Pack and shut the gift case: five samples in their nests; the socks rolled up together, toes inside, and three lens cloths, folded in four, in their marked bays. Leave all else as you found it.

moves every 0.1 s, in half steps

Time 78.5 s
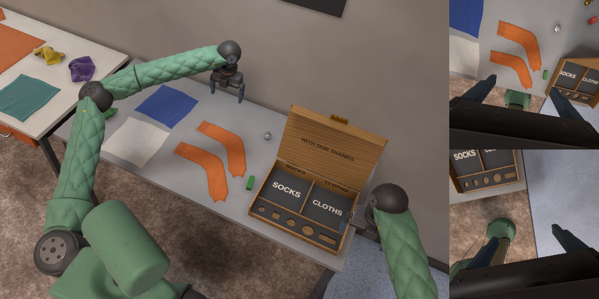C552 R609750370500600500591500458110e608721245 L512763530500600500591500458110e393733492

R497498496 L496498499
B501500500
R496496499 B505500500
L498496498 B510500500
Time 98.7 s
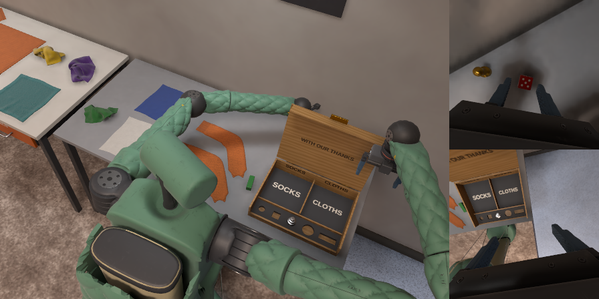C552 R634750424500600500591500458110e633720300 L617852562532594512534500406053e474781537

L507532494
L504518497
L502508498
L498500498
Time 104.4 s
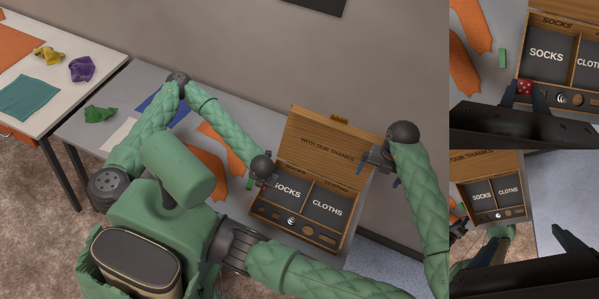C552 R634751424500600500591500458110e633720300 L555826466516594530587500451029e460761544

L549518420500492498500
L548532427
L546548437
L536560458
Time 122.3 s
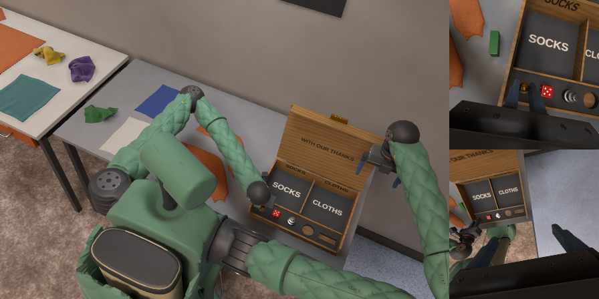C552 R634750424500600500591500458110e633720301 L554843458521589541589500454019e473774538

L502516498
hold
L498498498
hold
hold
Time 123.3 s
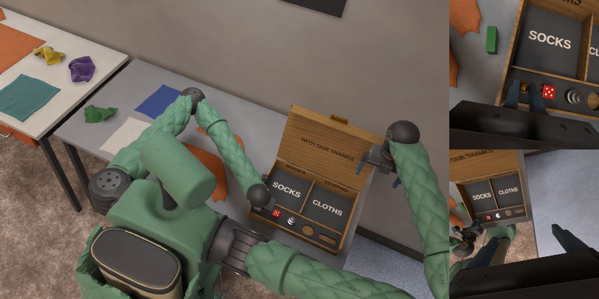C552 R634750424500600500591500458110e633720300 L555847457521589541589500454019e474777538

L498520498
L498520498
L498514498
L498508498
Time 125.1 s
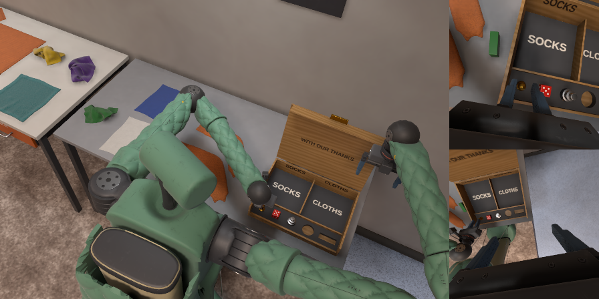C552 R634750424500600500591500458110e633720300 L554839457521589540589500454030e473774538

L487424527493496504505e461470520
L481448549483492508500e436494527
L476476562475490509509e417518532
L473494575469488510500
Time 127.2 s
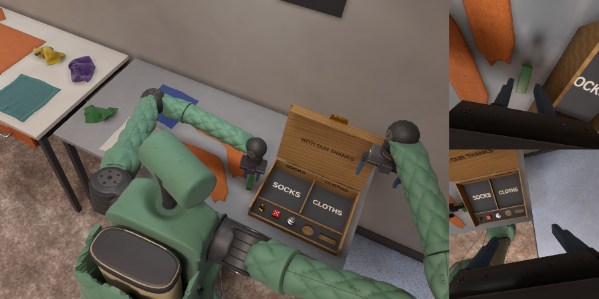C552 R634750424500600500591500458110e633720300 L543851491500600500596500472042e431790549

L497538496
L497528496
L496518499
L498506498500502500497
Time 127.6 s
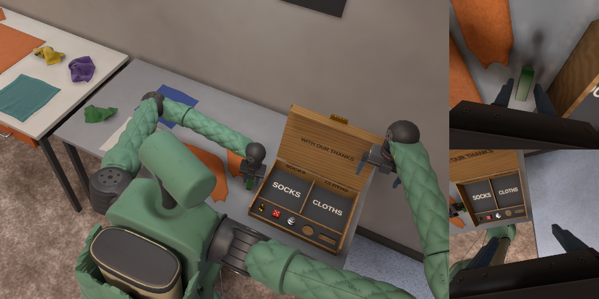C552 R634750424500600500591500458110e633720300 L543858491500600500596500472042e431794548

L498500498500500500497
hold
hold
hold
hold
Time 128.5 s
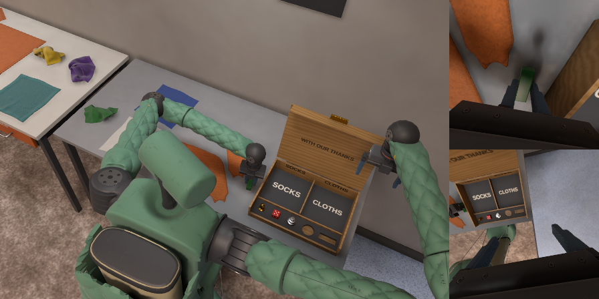C552 R634750424500600500591500458110e633720300 L543858491500600500596500472027e431794548

L498496500500500498494
hold
L498498498500500500494
hold
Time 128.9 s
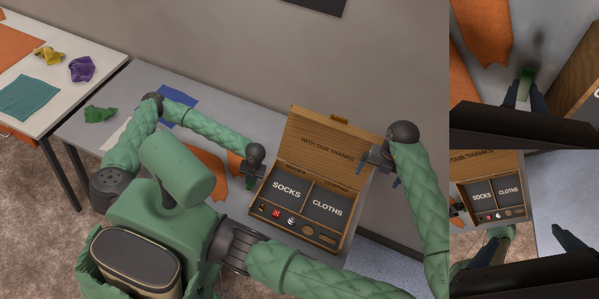C552 R634750424500600500591500458110e633720300 L543858491500600500596500472023e431794548

L498498498
hold
hold
L498484498
L498466498
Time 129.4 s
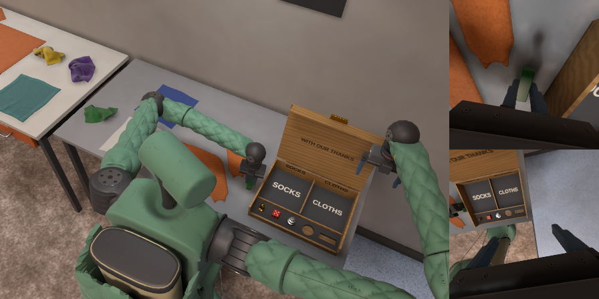C552 R634750424500600500591500458110e633720300 L543857491500600500596500472023e431794548

L497444496
L498430492500502500500
L499432484500510500500
L499448476500518500500
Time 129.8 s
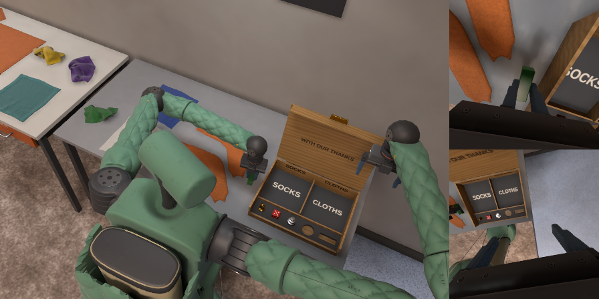C552 R634750424500600500591500458110e633720300 L543844488500600500594500467023e432787549

L497464474500526500500
L498472478500530500500
L499476478500532500500
L499476476500534500500
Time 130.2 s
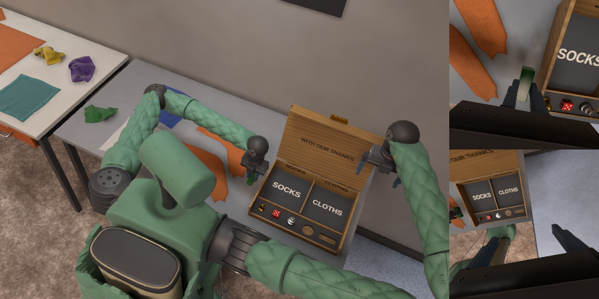C552 R634750424500600500591500458110e633720300 L543839484500600500585500448023e435783549

L498476472500536500500
L498478470500534500500
L498478470500534500500
L500478469500532500500
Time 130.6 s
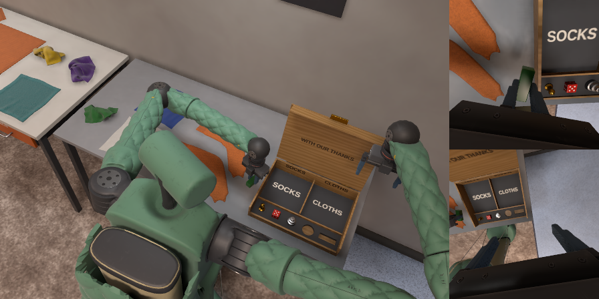C552 R634750424500600500591500458110e633720300 L543835479500600500572500430023e439780549

L500476469500534500500
L498476470500534500500
L496478472500532500500
L496482472500528500500
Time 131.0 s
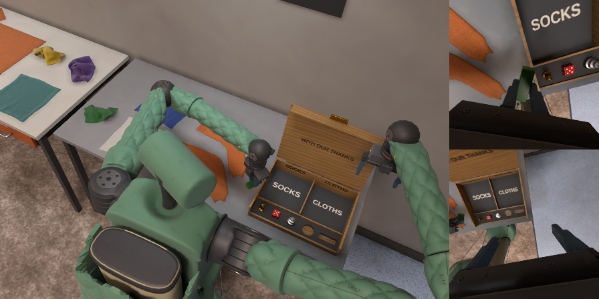C552 R634750424500600500591500458110e633720300 L543831473500600500553500415023e443777548

L498486480500520500500
L499488486500514500500
hold
L497494496500502498500
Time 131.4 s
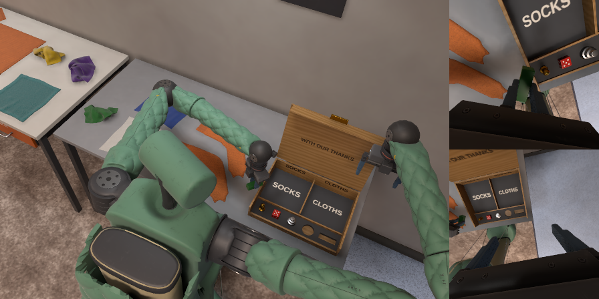C552 R634750424500600500591500458110e633720300 L544829470500600500543500410023e445776548

hold
hold
hold
B500497500
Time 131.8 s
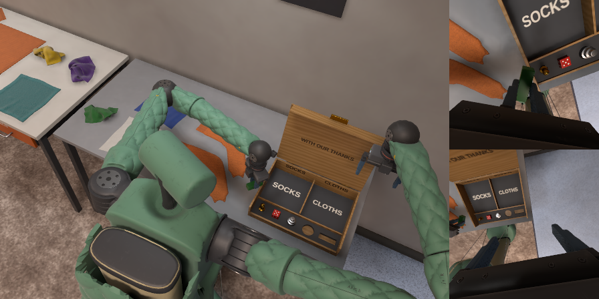C552 R634750424500600500591500458110e633720300 L544829469500600500543500410023e445776548

B500490500
B500483500
B500477500
L502498498 B500470500
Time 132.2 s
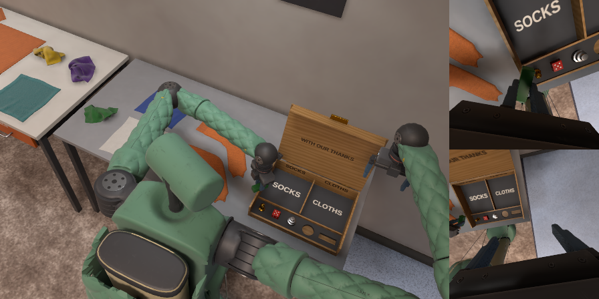C552 R641751421500600500591500458110e639721297 L551829466500600500543500410023e451776545

B500464500
B500459501
B500456500
B500453500
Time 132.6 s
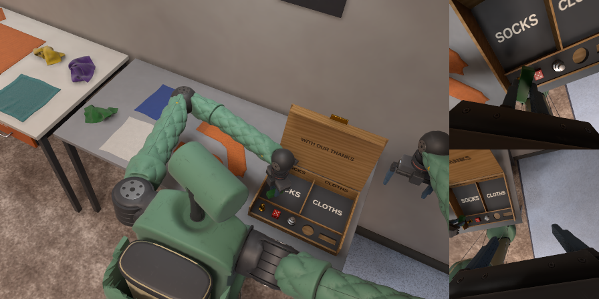C552 R657751414500600500591500458110e654720291 L566829459500600500543500410023e466776538

B500451500
B500449500
B500451500
B500452500
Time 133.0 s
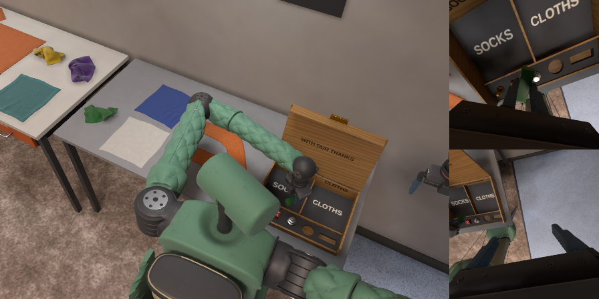C552 R675751405500600500591500458110e673720282 L585829450500600500543500410023e484776530

B500455500
B500459500
B500463500
B500468500
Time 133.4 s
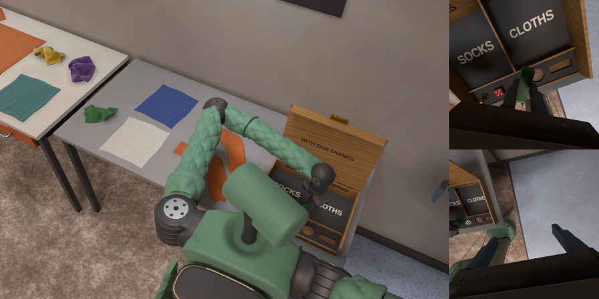C552 R690751398500600500591500458110e688720275 L600829444500600500543500410023e499776523

B500474500
B500481500
B500488500
hold
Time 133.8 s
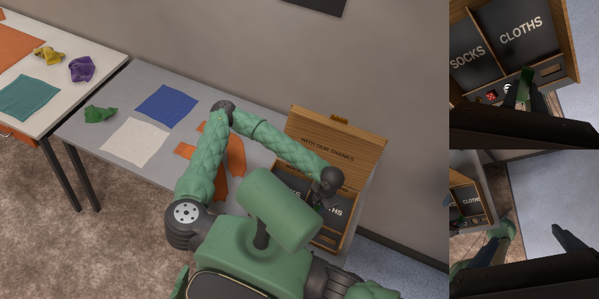C552 R697751395500600500591500458110e696719272 L607829441500600500543500410023e507776519

hold
hold
L501498494500506500500
L508500488500512500500
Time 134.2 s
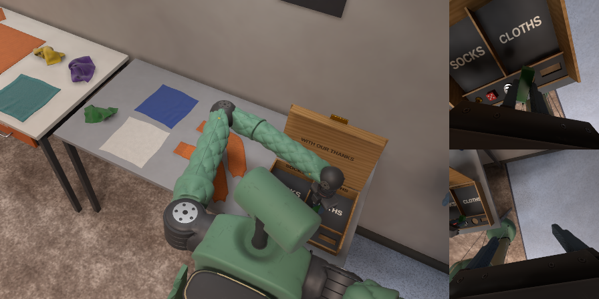C552 R696750396500600500591500458110e696720272 L607829440501600500541500409023e508776519

L511504483500520500500
L512504479500526500500
L514506477500532500500
L513506475500536500500
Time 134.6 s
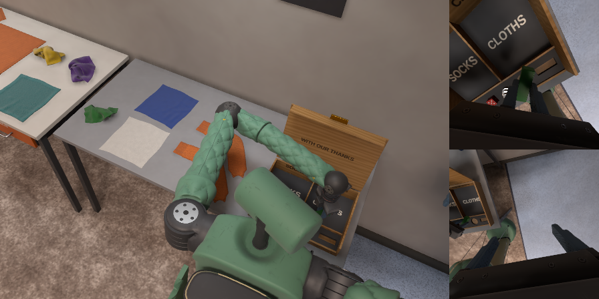C552 R697750395500600500591500458110e697720271 L610831436500600500522500402023e513777518

L513506475500536500500
L515506474500536500500
L515506474500534498500
L515506474500534498500
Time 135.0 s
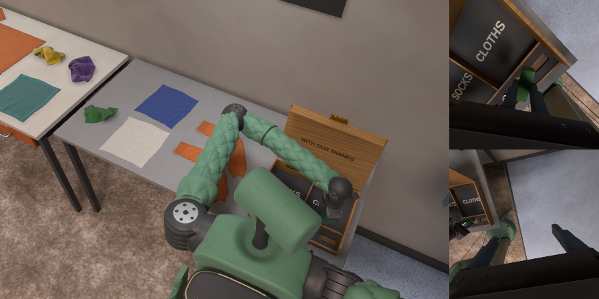C552 R697750395500600500591500458110e696720272 L613833431500600499496499400023e519777516

L513506475502534500500
L512506479502534500500
L510508480500536500500
L509508482500534500500
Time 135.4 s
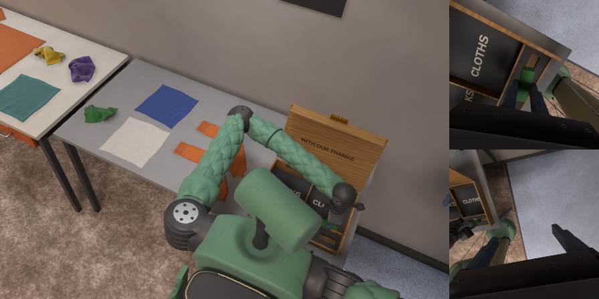C552 R697750395500600500591500458110e696720272 L616835427500600500471500404023e525778514

L509508484500534500500e523516491
L509512484500532500500e523516491
L510534481500520500500
L510552481
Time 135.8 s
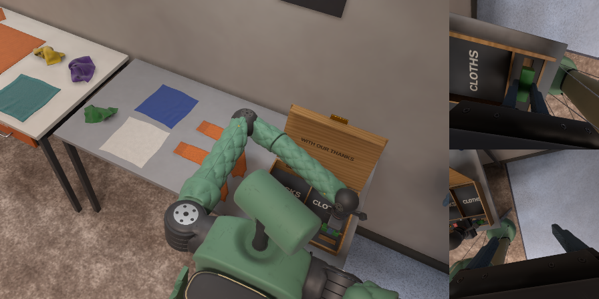C552 R697750395500600500591500458110e696721272 L619841423500600500454500411023e529780512

L505554487
L501538494500500498500
L498516498
L496504499
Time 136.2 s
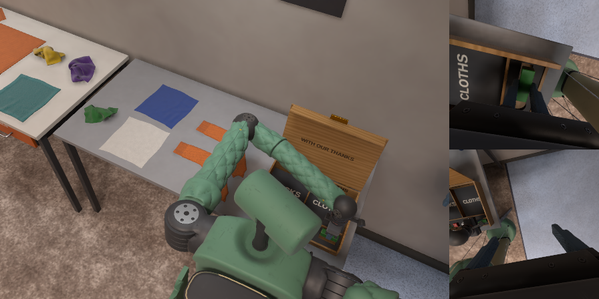C552 R697750395500600500591500458110e696721272 L620848422500600500454500411023e530785511

hold
hold
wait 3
L500498498
hold
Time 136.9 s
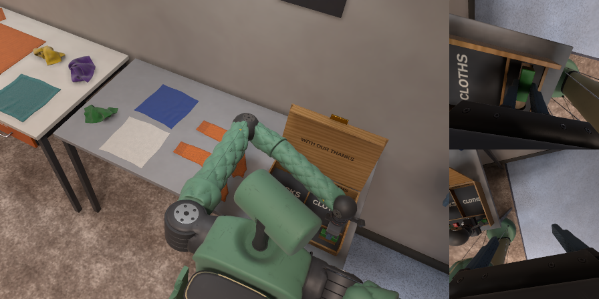C552 R697750395500600500591500458110e696721272 L620848422500600500454500411023e530786511

hold
hold
L498500500
L496504501
L496508501
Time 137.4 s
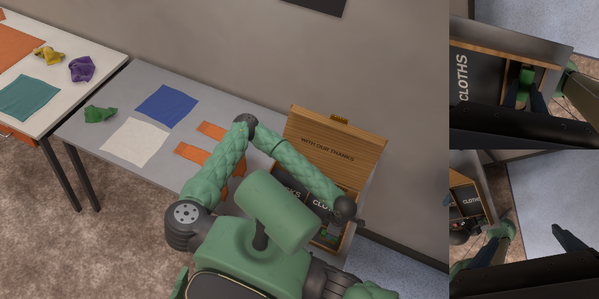C552 R697750395500600500591500458110e696721272 L620849422500600500454500411023e530786511

L496512501
L496516501
L496518499
L498518498
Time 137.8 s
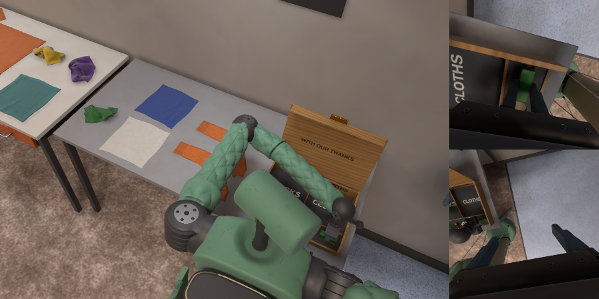C552 R697750395500600500591500458110e696721272 L620853422500600500454500411023e530788511

L498514498
L498510500
L498506500
hold
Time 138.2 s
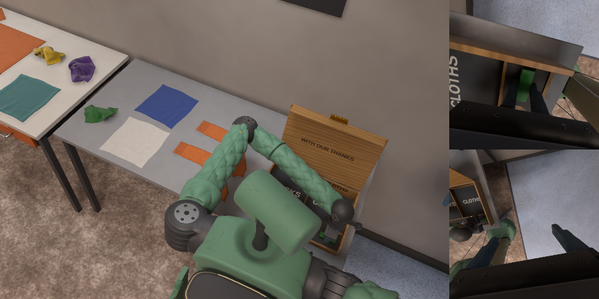C552 R697750395500600500591500458110e696721272 L620856422500600500454500411023e530790510

hold
L498496498
hold
L498496498500500500511
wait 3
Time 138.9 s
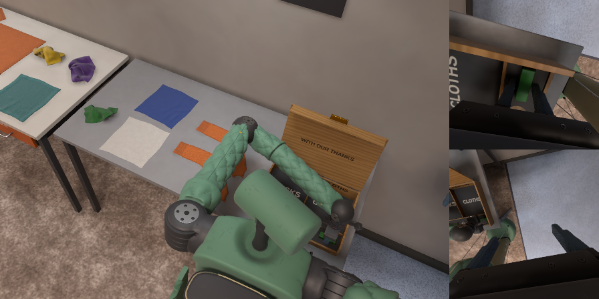C552 R697750395500600500591500458110e696721272 L620856422500600500454500411034e530790510

L498498498
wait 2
L498482498
L498462498
L498438498
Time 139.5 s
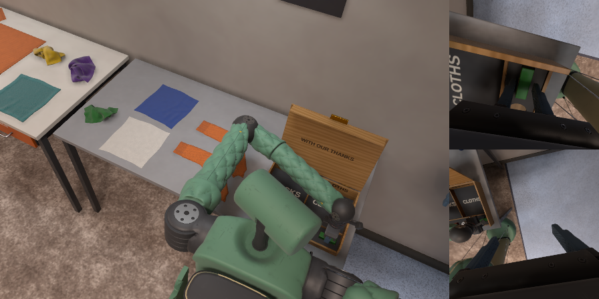C552 R697750395500600500591500458110e696721272 L620853422500600500454500411034e530788510

L496422501
L491410506
L484410511500498500503
L476424521500486500500
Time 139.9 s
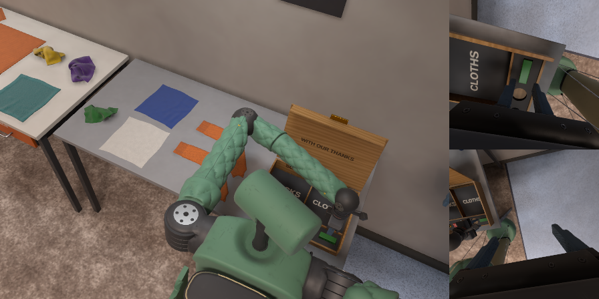C552 R697750395500600500591500458110e696721272 L618836424500600500455500411034e529778512

L467444529500474500505
L457462538500466500500
L450470543500464500500
L448474545500464500500
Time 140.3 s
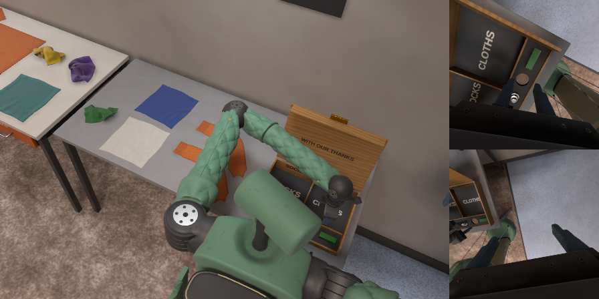C552 R697750395500600500591500458110e696721272 L610827431501600500475500403039e518773517

L448474545500466500503
L449474547500464502500
L449476547500464502500
L449476547500464500500
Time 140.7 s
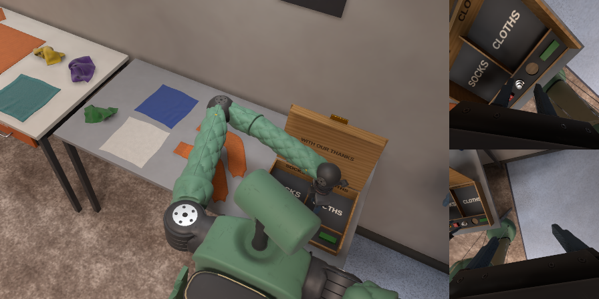C552 R697750395500600500591500458110e696721272 L600822441500600500501500400042e503770520

L448476545500466500503
L446474546500466500500
L449474547500464500500
L449474547500464500500
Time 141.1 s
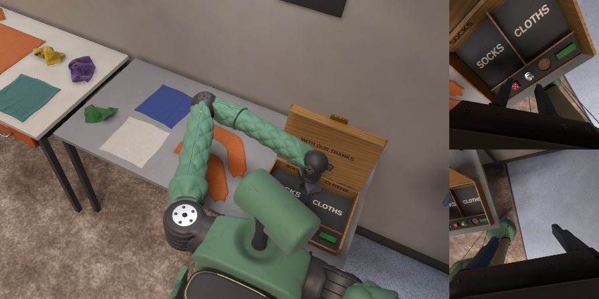C552 R697750395500600500591500458110e696721272 L590817451501600500526500403045e486768523

L448474545500464500503
L448474545500464500500
L447474548500464500500
L447476548500466502500
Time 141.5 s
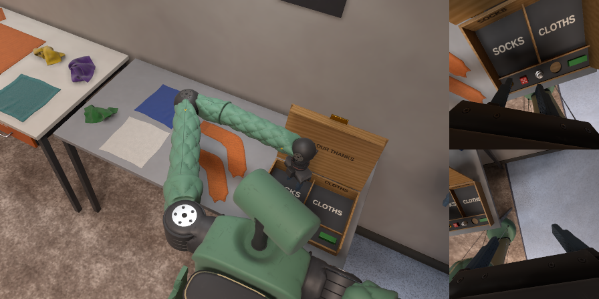C552 R697750395500600500591500458110e696721272 L579812461501600500550500414048e469766523

L448476545500466502503
L449474547500464500500
L448474545500464500500e430484488
L446474546500464500500
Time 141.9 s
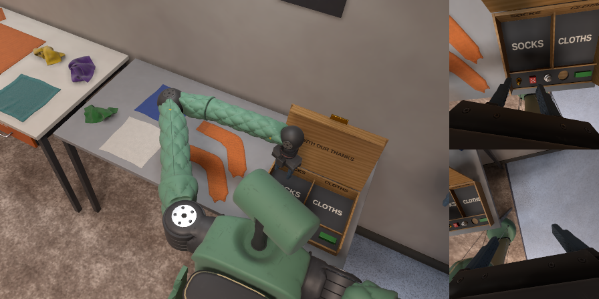C552 R697750395500600500591500458110e696722272 L569808471500600500571500429051e453763521

L448474545500466500503
L449472547500466500500
L448478545500464500500
L447476548500464500500e437490480
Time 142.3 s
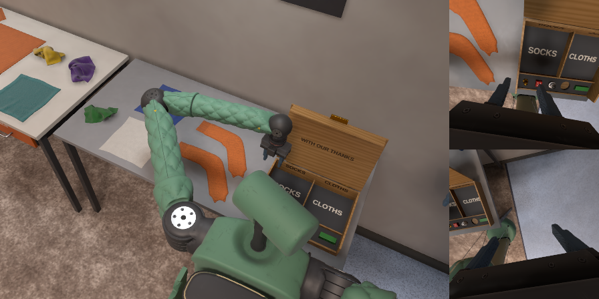C552 R697750395500600500591500458110e696722272 L558803481501600500586499449054e438761517

L447474548500464500503e441490480
L449474547500464500500e445490479
L448478545500464500500e448498478
L450476545500466500500e452492477
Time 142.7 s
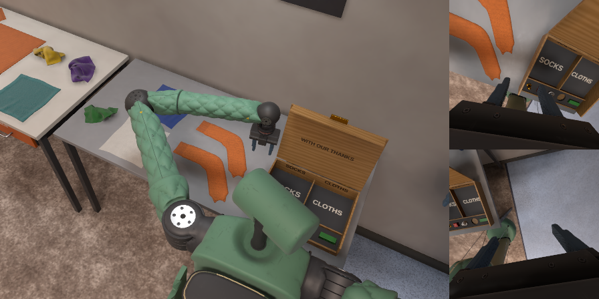C552 R697751395500600500591500458110e696721272 L548798491500600500596499473057e424759512

L455478540500470500500
L464482532500476500500
L474486522500484500503
L486492511502492502500
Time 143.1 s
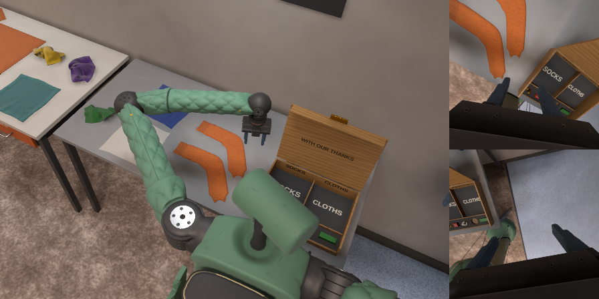C552 R697750395500600500591500458110e696721272 L541795498501600499600499491060e416758508

hold
L498498498500500500500
hold
hold
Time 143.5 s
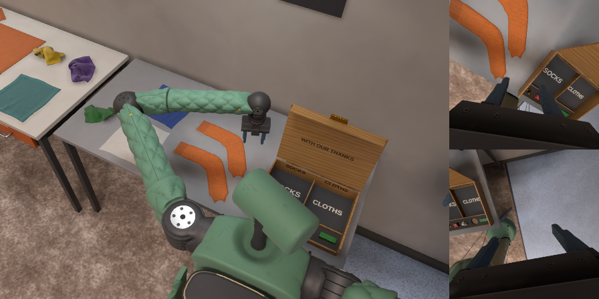C552 R697751395500600500591500458110e696721272 L540794498500600500600500492060e416758508

hold
hold
hold
R500498498
R502500498500502502500
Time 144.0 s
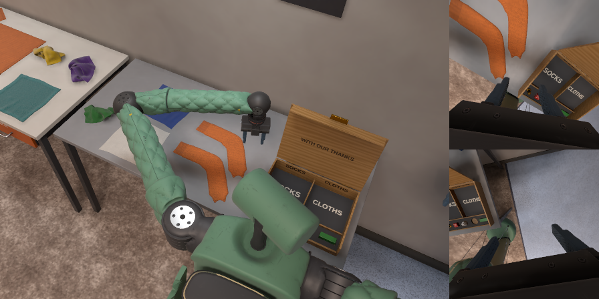C552 R697750395500600500591500458110e696722272 L540794498500600500600500492060e416758508

R506502499502506502500
R510506498503508504500
R514510499503510505500e514522507
R518512500503512505500e518532509
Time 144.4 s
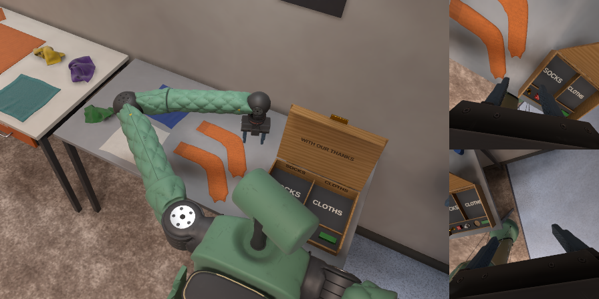C552 R699752396497600502589503454110e697725271 L540794498500600500600500492060e416758508

R523518503506514507500e519536510
R526522505506516509500e520542510
R528524506504518511500e523546512
R530528508504520511500e523550514
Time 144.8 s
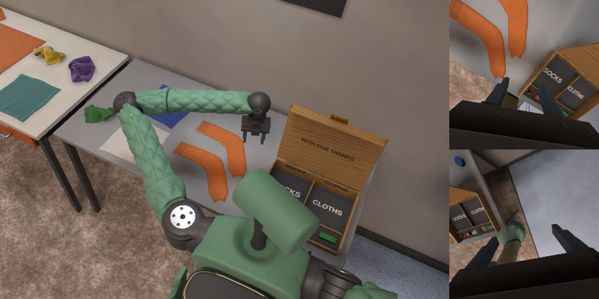C552 R705756397492600505583510446110e700733271 L540794498500600500600500492060e416758508

R533534512504522511500e526560519
R534538515505522513500e530566525
R533542522503522514500e533572530
R532548528503524514500e534576536
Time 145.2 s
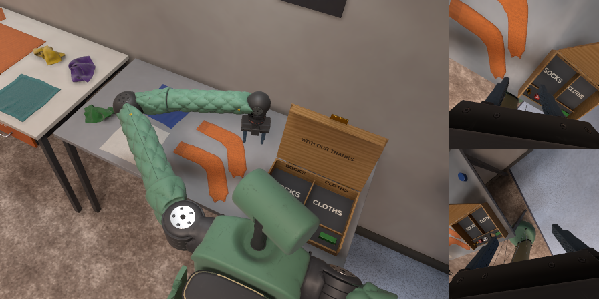C552 R713765401482598511571520432110e704743273 L540794498500600500600500492060e416758508

R532552534501524516500e535582542
R528552539501524516500e534580546
R523554544499524516500e536582554
R519556553499524515500
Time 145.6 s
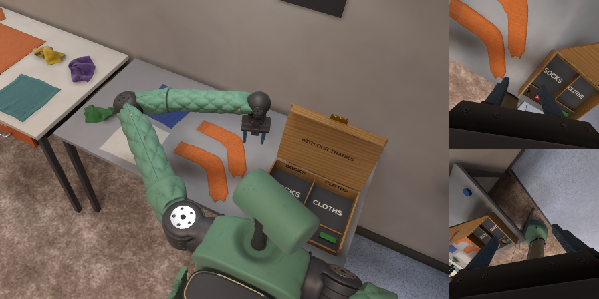C552 R720777409473595515555528421110e710757280 L540794498500600500600500492060e416758508

R516556560497522515500
R513556563495520515500e531570573
R508556570493520514500e529564580 Le507500503
R503554575492522512500e528556584
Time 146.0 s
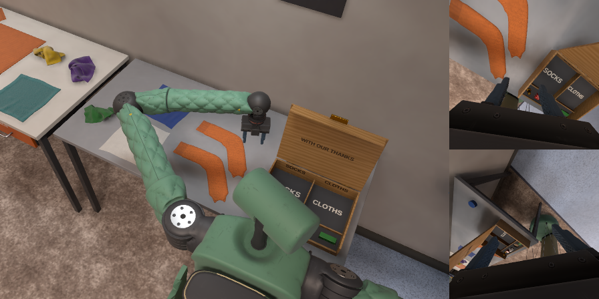C552 R723790422465592517539530413110e715769293 L540794498500600500600500492060e415758508

R498550580492520512500e524552589
R493546583490518510500e523540593
R489542584489518508500e520534596
R485538585489518504500e517524594
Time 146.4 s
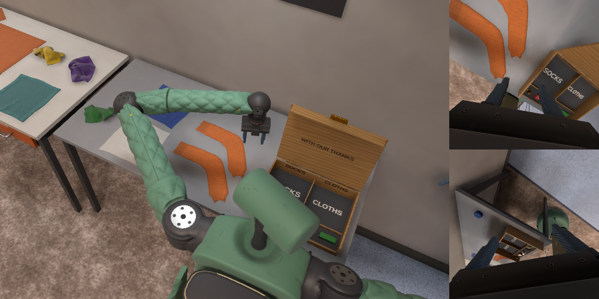C552 R723800439460590515524527407110e720777309 L540795498500600500600500492060e415758508

R483536585487518505500e514518599
R482528581488516502500e511510594
R479524578488514500500e507508594
R480520572489514498500e505504593
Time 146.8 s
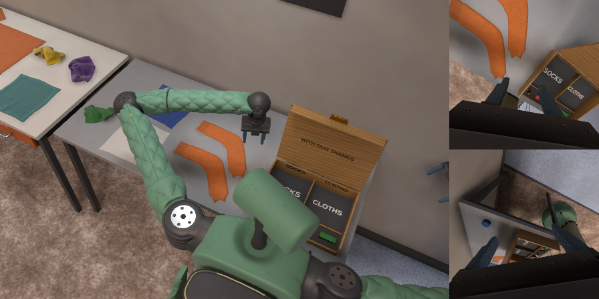C552 R720807455459590512513519403110e722779327 L540795498500600500600500492060e415758508

R480516570489512498500e503492585
R479512566489512496500e501490586
R480508563489512496500e499490584
R482502559491512496500e497484576
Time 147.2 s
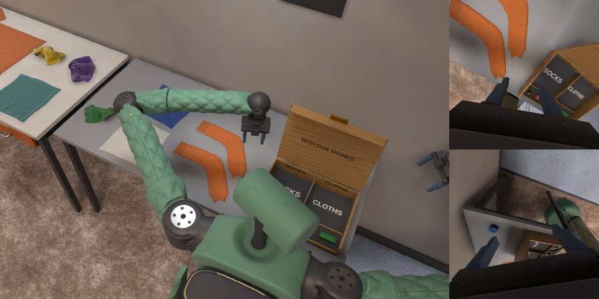C552 R716811471461592507504509400110e722776342 L540794498500600500600500492060e415758508

R484504550493510493500e496486568
R485500546493510493500e494488569
R486496542493508493500e493484565
R488498533495508495500e494486552
